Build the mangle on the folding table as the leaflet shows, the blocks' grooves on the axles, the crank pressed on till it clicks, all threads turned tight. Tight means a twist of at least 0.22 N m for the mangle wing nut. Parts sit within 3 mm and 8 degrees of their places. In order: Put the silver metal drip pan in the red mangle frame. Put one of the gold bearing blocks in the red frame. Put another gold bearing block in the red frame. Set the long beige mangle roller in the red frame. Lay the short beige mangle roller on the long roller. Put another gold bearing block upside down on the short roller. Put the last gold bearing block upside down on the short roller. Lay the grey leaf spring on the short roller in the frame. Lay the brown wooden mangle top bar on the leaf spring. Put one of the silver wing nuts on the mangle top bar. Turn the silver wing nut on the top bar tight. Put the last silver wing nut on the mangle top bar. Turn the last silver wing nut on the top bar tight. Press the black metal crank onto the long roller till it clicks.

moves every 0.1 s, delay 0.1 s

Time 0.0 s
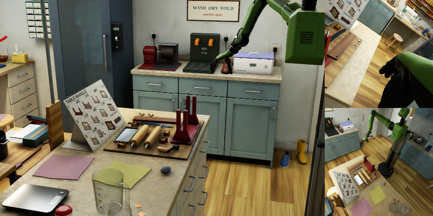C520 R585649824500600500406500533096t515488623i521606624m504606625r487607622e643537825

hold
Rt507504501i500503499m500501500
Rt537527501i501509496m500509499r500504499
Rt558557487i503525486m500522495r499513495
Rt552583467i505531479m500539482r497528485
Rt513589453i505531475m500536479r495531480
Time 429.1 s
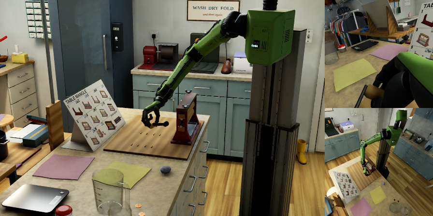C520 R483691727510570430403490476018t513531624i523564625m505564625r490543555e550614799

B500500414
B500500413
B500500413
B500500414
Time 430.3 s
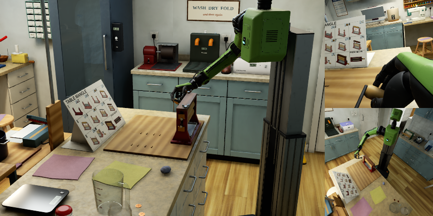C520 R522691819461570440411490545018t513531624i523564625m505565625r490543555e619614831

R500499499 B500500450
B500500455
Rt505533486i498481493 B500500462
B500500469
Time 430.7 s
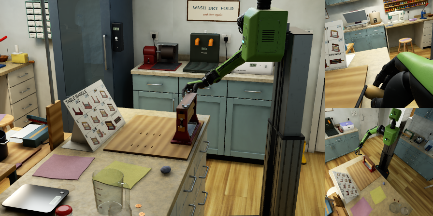C520 R537691833453570446419490557018t513531624i523564625m505565625r490543555e634614831

B500500476
R499499499 B500500483
R499499498 B500500491
hold
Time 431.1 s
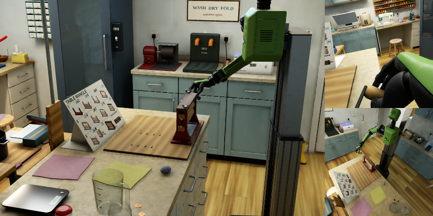C520 R545691839450570450423490562018t513530624i524563625m505564625r490543555e640614830

Rt506534484m501483492
R500500500
hold
Rt506534485m499484493
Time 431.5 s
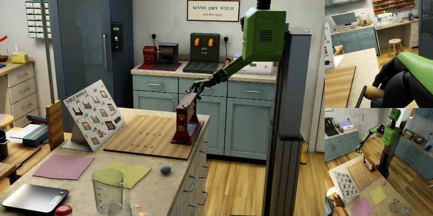C520 R545691839450570450423490563018t513530624i524563625m507564625r490543555e640614830

hold
hold
R500501491503497501500
R500503482506494503500t507534485
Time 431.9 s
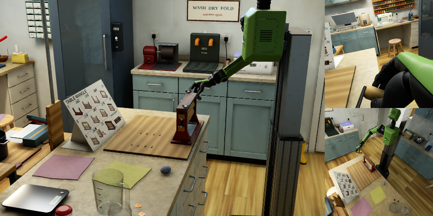C520 R545691839450571450422489562018t513530624i524563625m508564625r490543555e640614830

R495501469508492506500
R488497460509491509500
R483495460512491509500
R482495467515493506500t507535484
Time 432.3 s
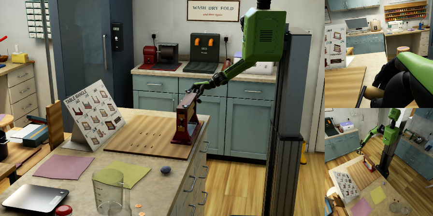C520 R541691825449572453417474550018t514530624i524563625m508564625r490543555e642621823

R485497477517495502500
R488500485518497499500
R491501490518498497500
R493500492518498495500
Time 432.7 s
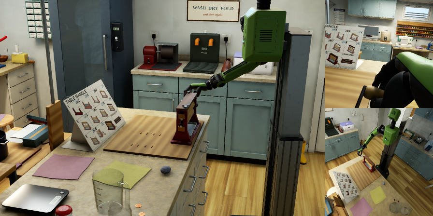C520 R535691817450581469415462537018t514530624i524563625m508564625r490543555e642626819

R494498493516498495500
R494495493514498496500t508535484
R495493493511497497500
R496493494507498498500
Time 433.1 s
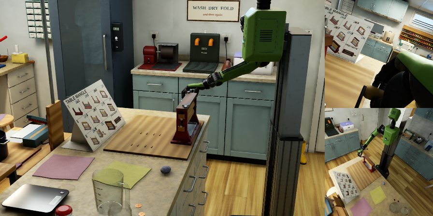C520 R532690814456589487412460525018t515530624i524563625m508564625r490543555e642627817

R498496496504499499500
R499498499501499500500
hold
hold
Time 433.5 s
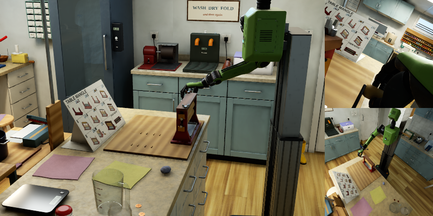C520 R532689814458590491411460521018t517530624i524563625m508563624r490543555e641628817

hold
hold
R500499497499499502500
R499499495498498503500
R499499495498498504500
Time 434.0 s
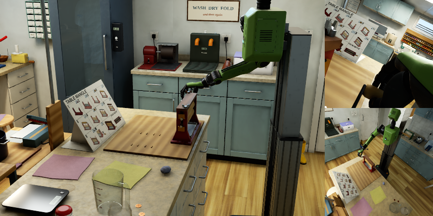C520 R532689813456589489411459521018t517530624i524563625m508563624r490543555e642628817

R499498495498497504500
R499498495498497504500
R499499495498498503500
R499499496
